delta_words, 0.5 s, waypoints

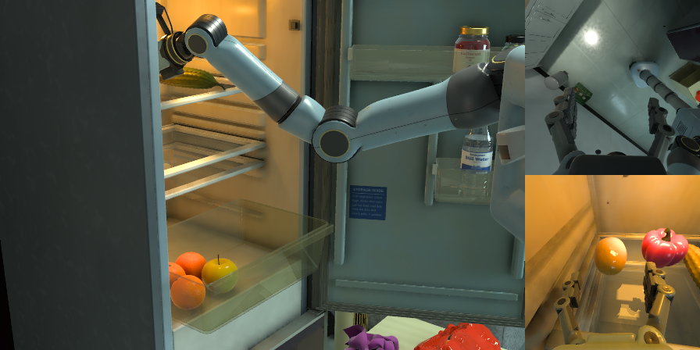R -289 212 1413, -78 38 49, 53 0 85, 94. L 209 81 318, 0 100 0, -11 0 99, 104. Camera 700, 0 30 96, 100 0 0

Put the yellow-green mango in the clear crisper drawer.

R left 74 down 22 away 41 tipleft 1 L left 1
